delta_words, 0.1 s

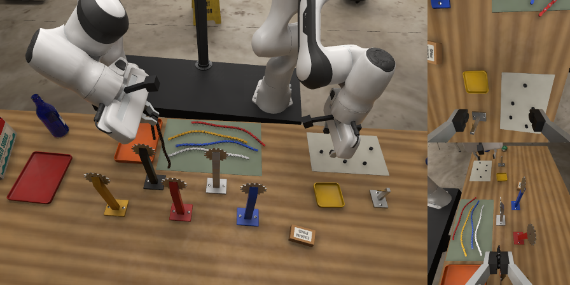R -159 528 457, 70 71 -5, -7 0 -100, 4. L 337 687 495, -11 99 -10, 6 10 99, 80. Camera 857, -1 81 58, 100 2 0

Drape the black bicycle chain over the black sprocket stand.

R right 1 near 4 tipaway 0 close 1 L right 0
